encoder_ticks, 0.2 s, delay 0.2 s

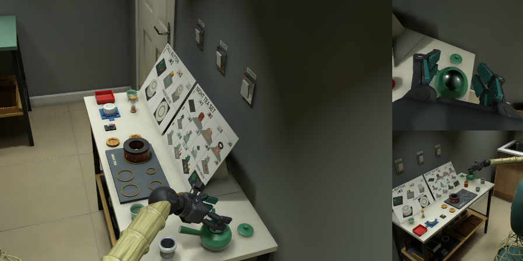R joints 126 83 54 117 47 50 60, 771 -538 133, 82 -13 -55, -16 -99 0, 80. Torso joints 489. Base. Camera 125 -1215 1099, 51 65 -57, 82 -57 7
3483,2993,2664,3379,2587,2620,2730,80,489,0,0,2048

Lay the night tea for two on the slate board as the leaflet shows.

3475,2992,2658,3376,2574,2610,2740,80,489,0,0,2048
